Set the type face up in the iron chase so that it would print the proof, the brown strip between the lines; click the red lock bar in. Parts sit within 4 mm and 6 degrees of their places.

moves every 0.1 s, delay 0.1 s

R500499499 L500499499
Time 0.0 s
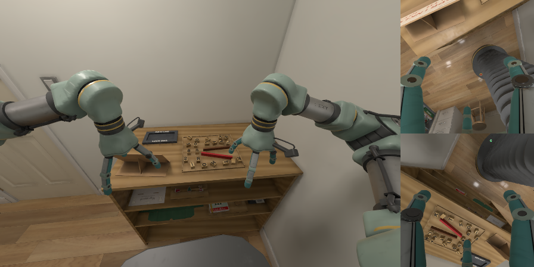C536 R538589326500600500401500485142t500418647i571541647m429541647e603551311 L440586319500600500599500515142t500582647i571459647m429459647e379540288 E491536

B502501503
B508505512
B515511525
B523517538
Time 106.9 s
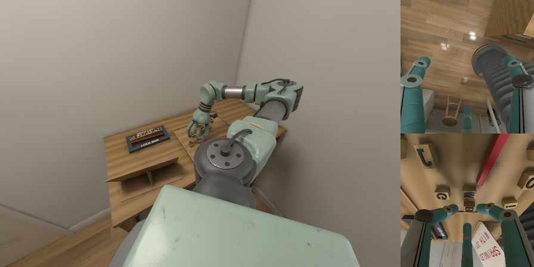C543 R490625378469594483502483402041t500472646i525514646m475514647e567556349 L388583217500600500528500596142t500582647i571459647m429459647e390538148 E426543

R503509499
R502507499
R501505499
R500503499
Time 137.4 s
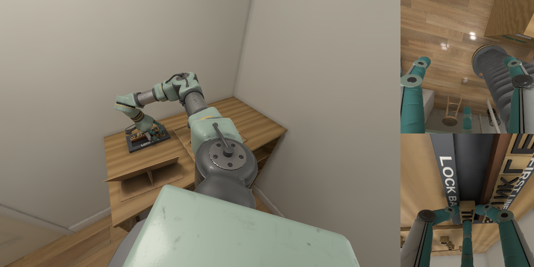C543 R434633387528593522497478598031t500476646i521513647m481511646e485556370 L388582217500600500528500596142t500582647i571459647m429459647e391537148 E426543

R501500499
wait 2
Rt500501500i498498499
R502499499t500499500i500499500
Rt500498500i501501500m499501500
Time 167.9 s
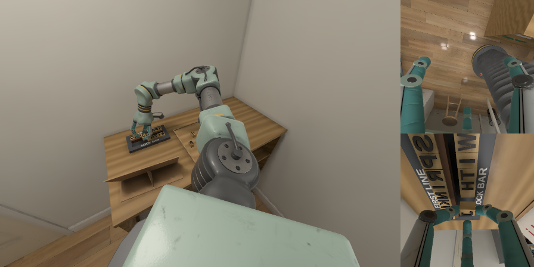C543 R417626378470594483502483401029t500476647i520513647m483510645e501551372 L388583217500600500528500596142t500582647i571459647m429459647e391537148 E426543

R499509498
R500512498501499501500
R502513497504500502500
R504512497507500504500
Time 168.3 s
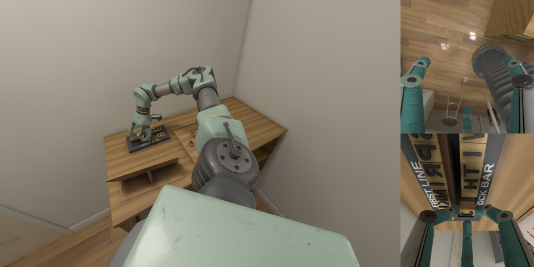C543 R416630378470594483504483401029t500476647i520513647m483510645e499553372 L388583217500600500528500596142t500582647i571459647m429459647e391537148 E426543

R507509497
R508504499504500503500
R509501501
R508500501
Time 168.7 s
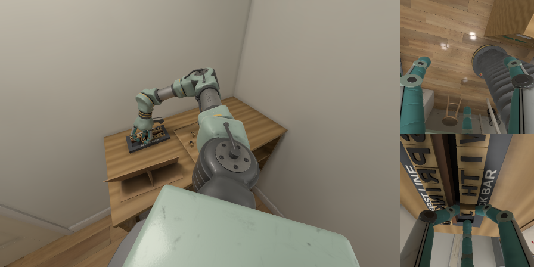C543 R417633378466593488505489401029t500476647i519513646m483510645e503554372 L388583217500600500528500596142t500582647i571459647m429459647e391537148 E426543

hold
Ri500495500
R501499499
hold
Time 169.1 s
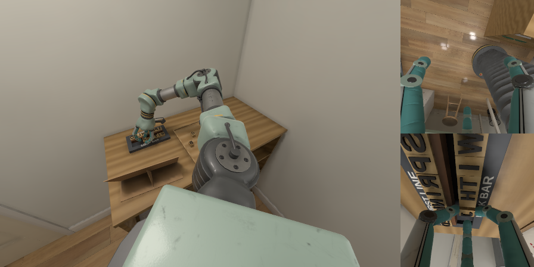C543 R419633378466593489505490401028t500476647i518513646m483510645e504554372 L388583217500600500528500596142t500582647i571459647m429459647e391537148 E426543

hold
Rt500502499i500497500
R501499498t500499500i499500500
R501498498t500499500i501501500m499501500
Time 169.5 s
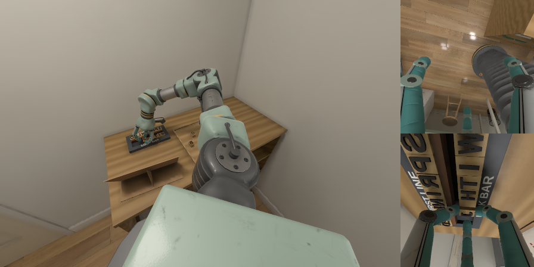C543 R419633379466593489505490401029t500475647i518514646m483510645e504554372 L388583217500600500528500596142t500582647i571459647m429459647e391537148 E426543

R501497498t500497500i503501500m497502500
R501496499t500496500i505502500m496502500
R501495499
R501491499t500496500m498501500
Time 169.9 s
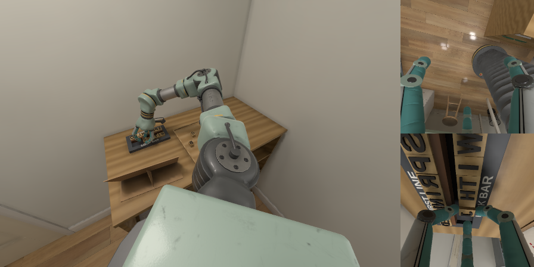C543 R419633378466593489505490401035t500473647i521515646m480512645e505554372 L388583217500600500528500596142t500582647i571459647m429459647e391537148 E426543

R501487499i501500500
R503482498501499500500m499501500
R507480497501496499500t500501500i501499500m497501501
R519482494502491498500m497502501
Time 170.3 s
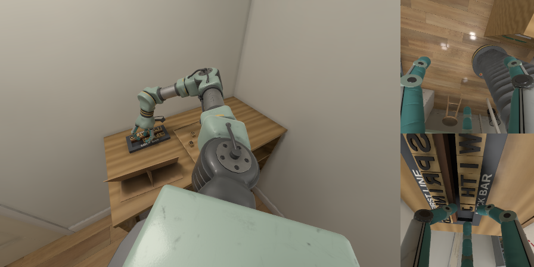C543 R419629378466593489505490401039t500470647i523516646m478513646e506553372 L388583217500600500528500596142t500582647i571459647m429459647e391537148 E426543

R533486492503484496500i501499500
R550490488504476495500i501499500
R563492486505469494500
R574493483505464493500
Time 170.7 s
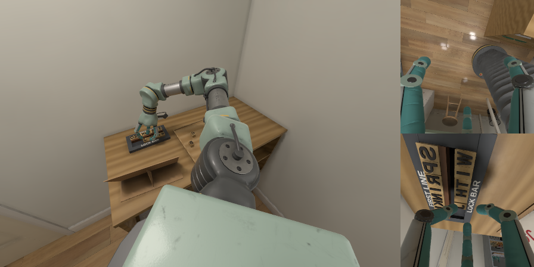C543 R430625376472595487522493403040t500471647i524515646m476514646e517554372 L388583217500600500528500596142t500582647i571459647m429459647e391537148 E426543

R580493481504460493500
R583494480503458493500
R585495480501457493500e554524483
R585496480500457493500
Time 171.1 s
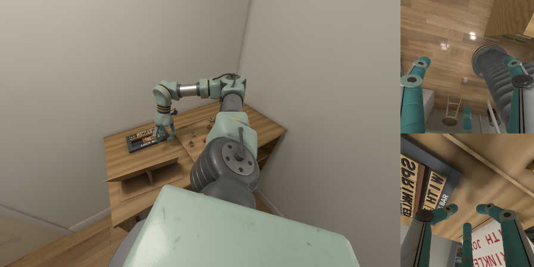C543 R454624370486597482560494420040t500471647i524514646m476514646e535560368 L388583217500600500528500596142t500582647i571459647m429459647e391537148 E426543

R585497480498457494500
R585497480496457494500
R586498481494457495500e549500474
R585498481493457495500
